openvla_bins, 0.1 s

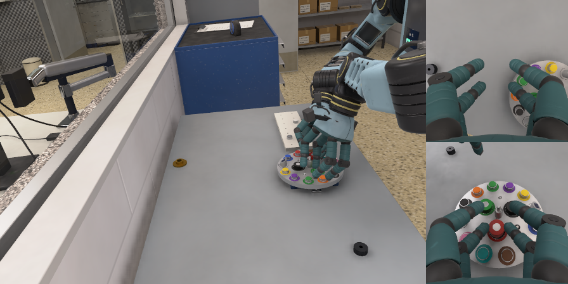R 267 19 908, -29 88 -36, -89 -12 44, 32, tips 19 -24 131, 19 24 131, -19 18 134, -19 -19 134. L 232 58 761, -29 90 32, -32 -41 86, 32, tips 18 24 131, 19 -25 131, -19 -24 131, -19 25 131. Base. Camera 531, -11 -88 -46

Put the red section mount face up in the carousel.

128 128 128 128 128 128 73 128 128 128 128 128 128 128 128 128 128 128 128 128 128 128 128 128 128 73 128 128 128 128 128 128 128 128 128 128 128 128 128 128 128
